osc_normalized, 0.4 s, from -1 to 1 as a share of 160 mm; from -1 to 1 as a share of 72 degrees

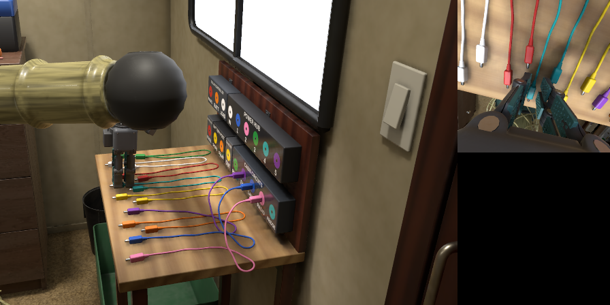R 518 -239 785, -5 2 -100, -38 -92 1, 21. Camera -18 -1250 1366, 60 69 -41, 76 -65 4

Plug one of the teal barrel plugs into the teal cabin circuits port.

[0.085, -0.037, -0.009, 0.000, 0.000, 0.000, 0.62]
